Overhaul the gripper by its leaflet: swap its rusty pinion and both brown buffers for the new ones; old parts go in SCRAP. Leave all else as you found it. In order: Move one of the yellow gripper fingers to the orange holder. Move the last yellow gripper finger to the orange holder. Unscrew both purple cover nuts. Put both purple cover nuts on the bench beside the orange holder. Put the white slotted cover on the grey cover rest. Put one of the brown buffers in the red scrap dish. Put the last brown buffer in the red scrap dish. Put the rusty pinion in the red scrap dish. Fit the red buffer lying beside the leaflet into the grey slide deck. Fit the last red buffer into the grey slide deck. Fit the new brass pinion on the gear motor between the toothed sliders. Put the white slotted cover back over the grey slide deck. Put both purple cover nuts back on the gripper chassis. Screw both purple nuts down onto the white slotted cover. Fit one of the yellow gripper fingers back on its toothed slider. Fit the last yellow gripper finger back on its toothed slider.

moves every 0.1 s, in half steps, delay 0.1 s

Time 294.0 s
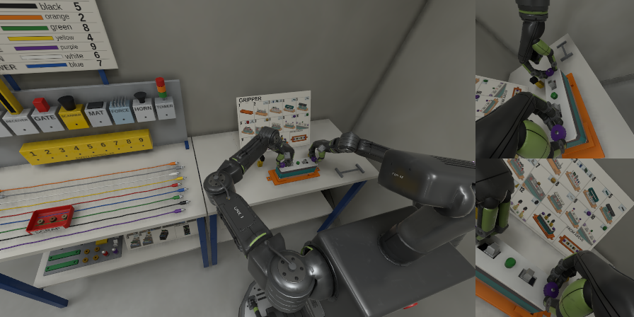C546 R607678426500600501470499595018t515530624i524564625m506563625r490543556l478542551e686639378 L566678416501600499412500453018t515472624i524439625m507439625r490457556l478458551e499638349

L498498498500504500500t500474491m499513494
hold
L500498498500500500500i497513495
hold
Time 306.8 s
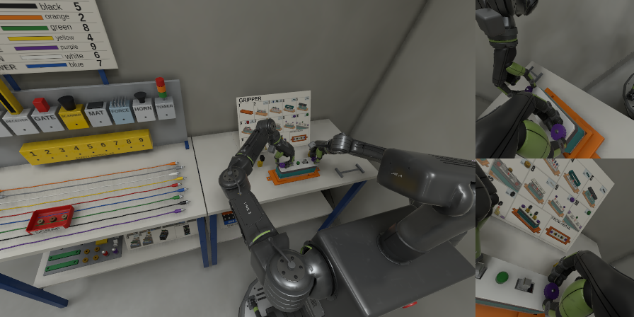C546 R607678426501600501498499600027t514526624i523568625m506568625r490540564l478539558e682638381 L566678416501600499400501503018t515471624i524438625m506439625r489457556l478458551e510638354

Lt499487496i499506498m500505498
Rl500500501 Lt501500500i499500500m500501500
Lt500502500i500498500m500498500
Lt500504500i500496500m500496500
Lm500496500
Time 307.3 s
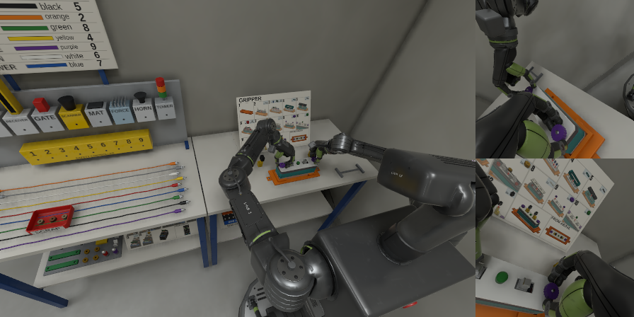C546 R607678426501600501498499600027t514526624i523568625m506568625r490540566l478539559e682638381 L566678416501600499400501504022t516474625i524436625m506438625r489457556l478458551e510638354

Li500497500
hold
Lt500499500i500499500m500498500r500502503l501502503
R500494498 L498496498r500501503l500501503
R500490498 L498492498m501498500r500502507l501502506
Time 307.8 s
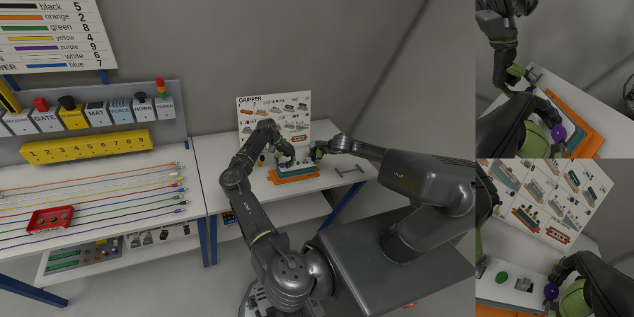C546 R607678426501600501498499600027t514526624i523568625m506568625r490540566l478539559e681638381 L567678416501600499400501504027t515476624i524433625m506434625r490457556l478458551e510638354

R498482498 L498482498
R498468498e499482504 L498468498r500500504l501501504
R501458506500496500500 L496460499500494500500r500500502e497472506
R507458523500492500500 L492460503500484500500t499499500r500500502l500500502
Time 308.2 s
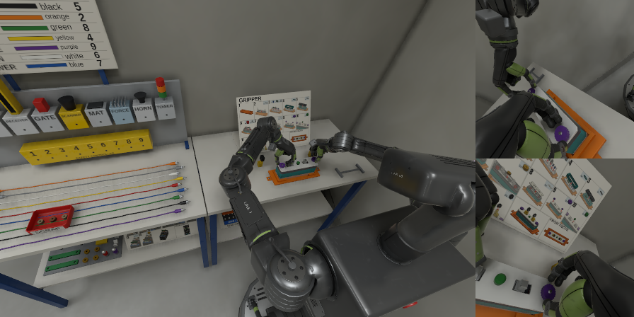C546 R607675426501600501498499600027t515526624i523568625m506568625r490540566l478539559e681636381 L566675416501600499400501504028t516475624i524432625m507432625r490459563l478461557e510636355

R513470550498486500500 L485468508500468502500
R521486576498480500500 L480482515500450502500
R525496589500476500500 L475494519500440500500i499500500r500501501
R525500591500476500500 L473500520500436500500
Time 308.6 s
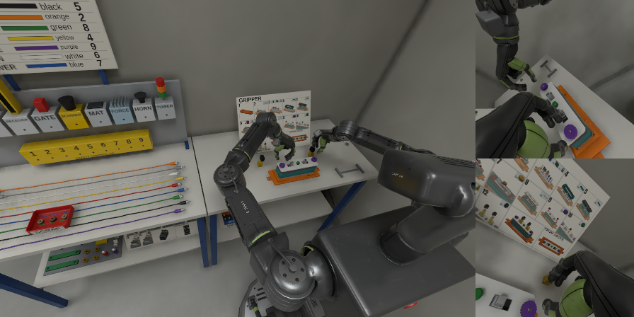C546 R610669437501600500488500599027t515526624i523568625m506568625r490540566l478539559e682633381 L564668418500600499402500480027t515474624i524432625m507432625r490459565l478461559e505632353

R520500574502480500500 L473500520500434502500
R514498544502488500500 L473498518500432502500e472484486
R507498521502494500500 L475498519500432500500e477476489
L475498519500434500500
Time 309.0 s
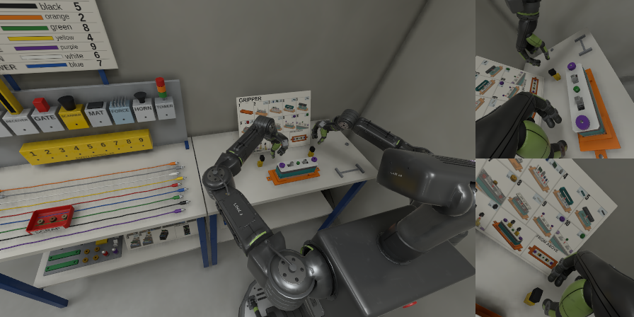C546 R614669453501600500474501597027t515526624i523568625m506568625r490540566l478539559e680633382 L558669423500600498423499436027t515474624i523432625m507432625r490460566l478461559e496631349

L473498518500434500500
L475500519500432502500
R500498498 L475500521500432502500
L475498521500434500500
